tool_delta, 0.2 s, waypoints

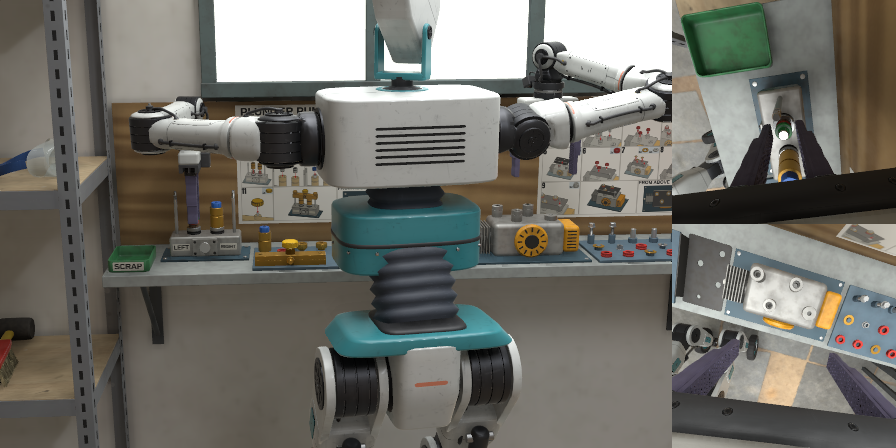R 475 410 2115, 0 100 0, 98 0 19, 128. L -346 534 2192, 0 100 0, -5 0 100, 34. Base. Camera 631, 0 25 97, 100 1 0

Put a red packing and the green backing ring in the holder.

R500500500 L500500503500500500466 B500500500
